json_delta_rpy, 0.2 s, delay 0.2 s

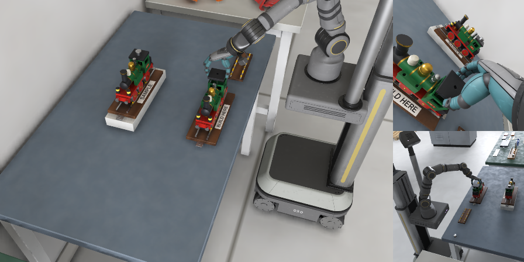R 423 324 161, 1 -1 -100, 100 1 1, 54, tips 13 6 104, 20 73 106, 6 73 105. Base. Camera 143 1389 1061, 22 -64 -74, -95 -31 -1

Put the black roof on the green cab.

{"arm": {"position": {"x": -0.3, "y": 0.2, "z": -5.3}, "grip": 0.48}}
